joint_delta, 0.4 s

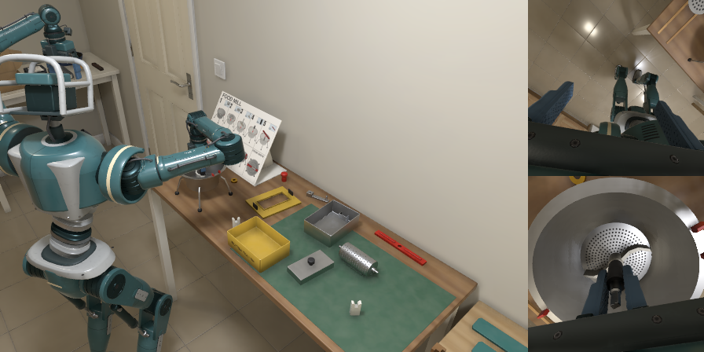R joints 105 56 -105 110 -83 85 97, 431 -248 132, 0 0 -100, -70 -72 0, 20. L joints -10 145 46 86 147 -110 36, 341 240 484, 0 0 -100, 0 -100 0, 110. Torso joints 406. Base. Camera -796 -984 1020, 78 30 -55, 36 -93 0

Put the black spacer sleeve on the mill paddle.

R495501498501495495500480 B500500500
